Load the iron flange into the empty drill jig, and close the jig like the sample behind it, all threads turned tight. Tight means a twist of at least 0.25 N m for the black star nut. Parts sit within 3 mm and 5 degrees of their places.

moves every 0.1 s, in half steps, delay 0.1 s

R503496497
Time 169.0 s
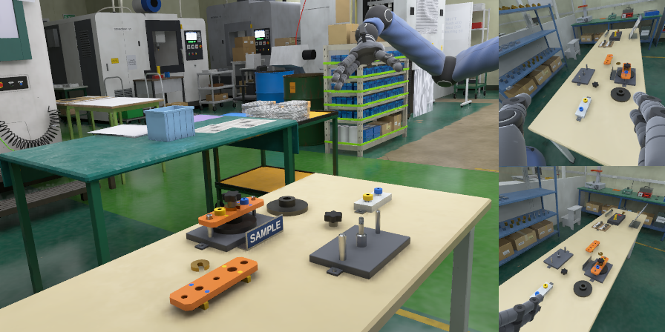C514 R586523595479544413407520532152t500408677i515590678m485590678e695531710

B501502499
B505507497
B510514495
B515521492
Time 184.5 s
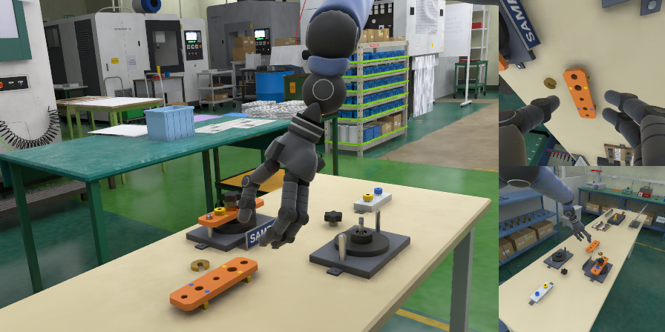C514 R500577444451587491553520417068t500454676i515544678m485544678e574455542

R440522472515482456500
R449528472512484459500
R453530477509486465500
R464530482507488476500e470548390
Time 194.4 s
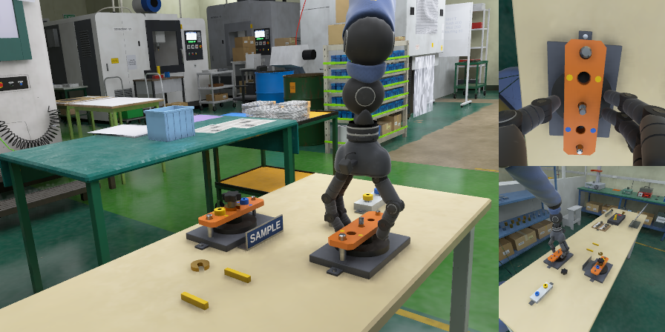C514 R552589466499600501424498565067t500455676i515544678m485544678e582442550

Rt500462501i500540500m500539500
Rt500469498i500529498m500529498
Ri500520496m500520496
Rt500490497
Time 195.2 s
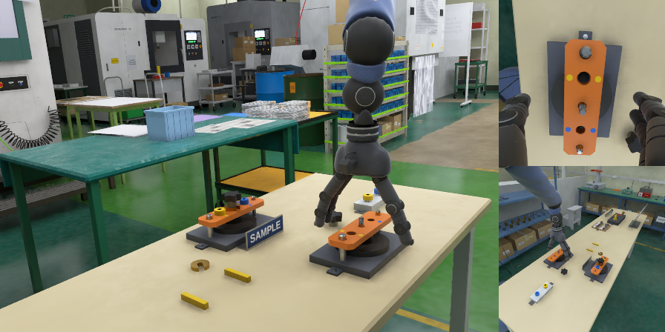C514 R552589466499600501424498565152t500407677i515590678m485590678e582442550

R501446499t500513500i500488500m500488500
R494432497500504503500t500512500i500488500m500488500
R466428495496524516500t500510500i500489500m500489500e526464517
R431432494492544531500t500507500i500489500m500489500
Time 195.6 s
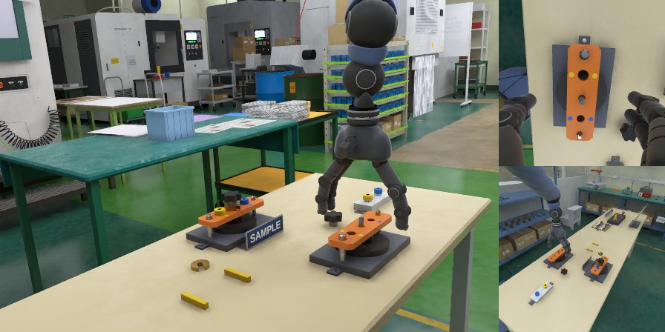C514 R551580466498600501425498566138t500419677i515579678m485579678e586436552

R411450491484554548500t500506500i500489500m500489500
R405470491477558558500t500506500i500489500m500489500
R405486491470562557500t500507500i500489500m500489500e505544535
R401494490464564551500t500507500i500489500m500489500e493554524
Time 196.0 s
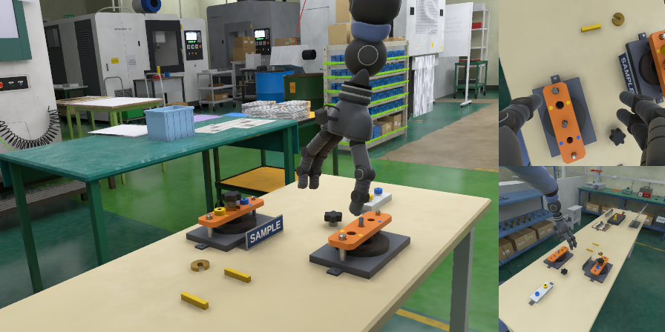C514 R533569465468595496455489589117t500427677i515566678m485566678e590435558

R391502489458570534500t500508499i500489500m500489500e483560514
R385508489454572516500t500508499i500488500m500488500e476564505
R382518489451572505500t500509499i500488497m500488497e470568493
R382526489450574496500t500509500i500488492m500488492e464570482
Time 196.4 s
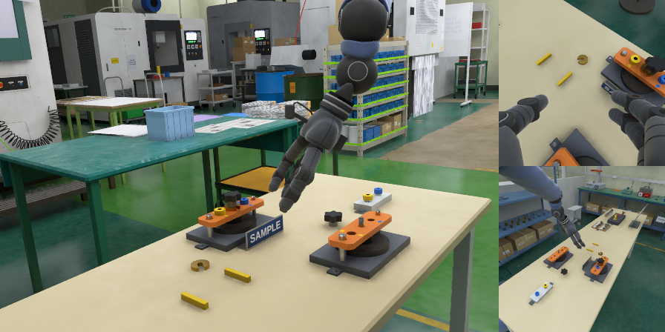C514 R513568463445583494498506600097t500435677i515555678m485555678e587445559

R387534490457572481500t500510500i500488486m500488486e456566462
R395538490464568465500t500509500i500489485m500489485e447558437
R412542490477558455500t500512493i500496492m500496492
R431542491487548453500t500512488i500497495m500497495
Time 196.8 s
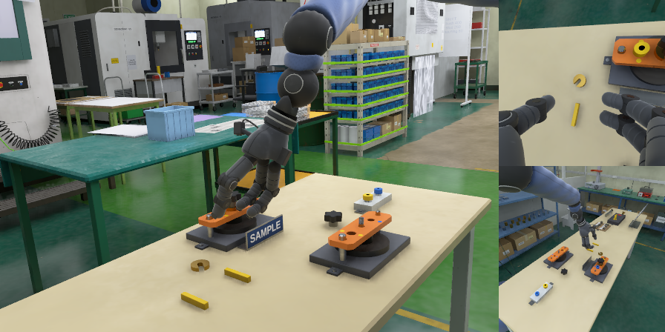C514 R486576461453588495555533576066t500448676i515536665m485536665e578457550

R443540492491540455500t500512485m500499498
R453546494495538459500t500510493i500497498m500498498
R460554495500536463500t500498503i500500499m500500499
R469554495501532470500t500499500e457554372
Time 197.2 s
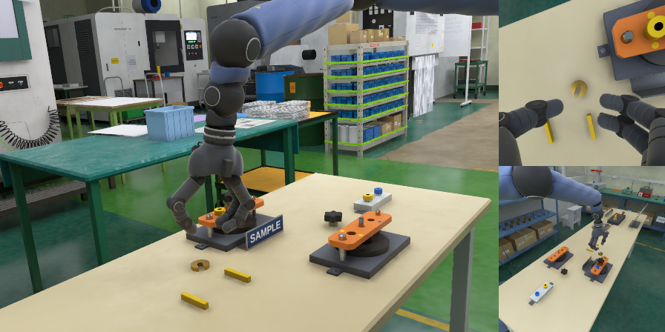C514 R474586460484599498585515551047t500464662i515533660m485533660e566467529

R479548496501526482500t500503497i500499500m500498500
R489530497501516493500t500510495i500493498m500493498
R500516500t500501497i500500501m500501501
R503502500501502501500t500499498i500502501
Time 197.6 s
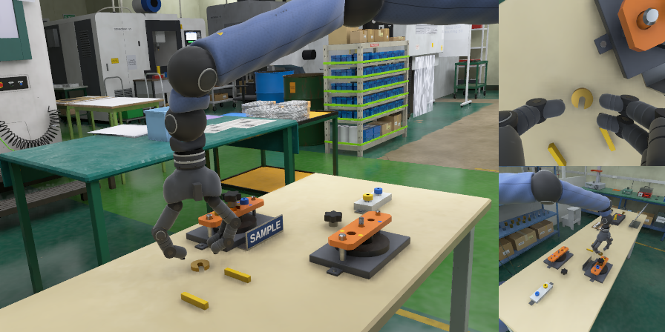C514 R469596459500600499594500534042t500466661i515531659m485531659e561476511

Rt500497498m500504501
hold
R500502497
R501512499503496500500
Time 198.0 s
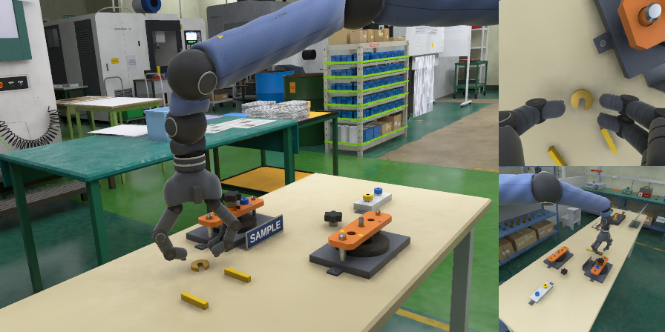C514 R469597459500600500594500534045t500465659i515533660m485533660e560476510

R503520500t500499501i500499500m500499500
R501522499t500501500i500498499m500498499
R501518499t500503500i500497500m500496500
R501512499i500497500
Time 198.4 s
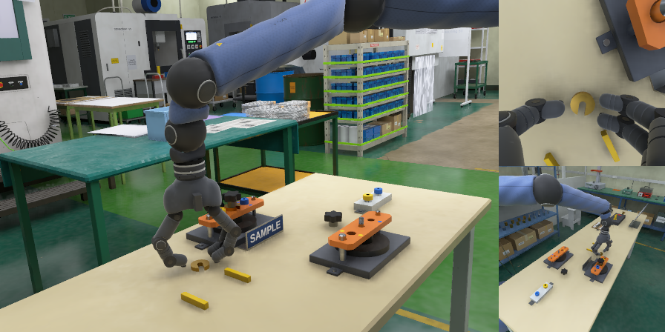C514 R468601459500600501594500535045t500465659i515532660m485533660e560479509

R503506500t500510500i500490501m500490501
Rt500512499i500488500m500488500
R503498497t500511500i500488500m500488500
Rt500497499i500501499m500499499
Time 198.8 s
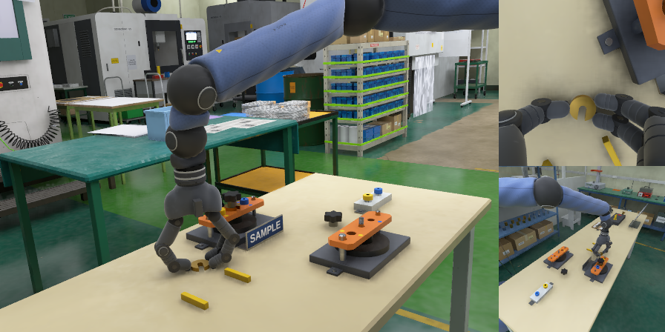C514 R468603459500600501594500535032t500472659i515526660m485526660e560480509

Rt500499497i500499497m500498497
Rt500502496i500498497m500496496
Rt500505498
Rt500506498i500496499m500495498
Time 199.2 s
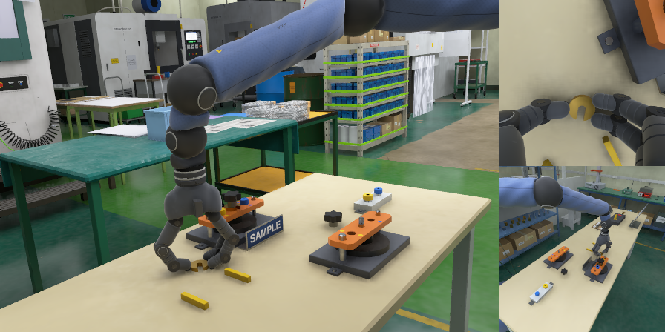C514 R468603459500600501594500535029t500472658i515523659m485524660e560480508

hold
Rm500494498
hold
R504490499t500503500i500497500m500496499
R504476499500498500500i500497499
